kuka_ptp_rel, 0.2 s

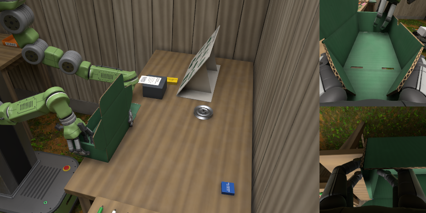R joints -8 -30 75 68 34 -116 -40, 515 -159 817, 32 -3 -95, 9 100 -1, 23, tips 18 -19 145, 18 21 144, -18 17 145, -18 -18 145. L joints 10 13 45 22 108 -122 28, 555 48 806, -6 -93 -37, -100 7 0, 126, tips 18 83 139, 18 -84 138, -18 -84 139, -18 83 140. Torso joints 621. Base. Camera 973 -842 1640, -17 77 -61, 98 21 0

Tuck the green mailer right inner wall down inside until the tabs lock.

R: PTP_REL {A1 0.60, A2 -0.70, A3 -0.60, A4 1.13, A5 -0.38, A6 1.29, A7 -1.14}
R: GRIP(7.9)
R: SET_thumb({thumb_x 0.0, thumb_y 1.5, thumb_z -0.6})
R: SET_index({index_x 0.0, index_y -3.4, index_z -0.8})
R: SET_middle({middle_x 0.0, middle_y -4.1, middle_z -1.7})
R: SET_ring({ring_x 0.0, ring_y 2.6, ring_z -0.9})
L: GRIP(126.0)
L: SET_thumb({thumb_x 0.0, thumb_y -2.5, thumb_z 1.1})
L: SET_index({index_x 0.0, index_y 3.3, index_z 1.0})
L: SET_middle({middle_x 0.0, middle_y 3.5, middle_z 1.0})
L: SET_ring({ring_x 0.0, ring_y -4.2, ring_z 1.0})
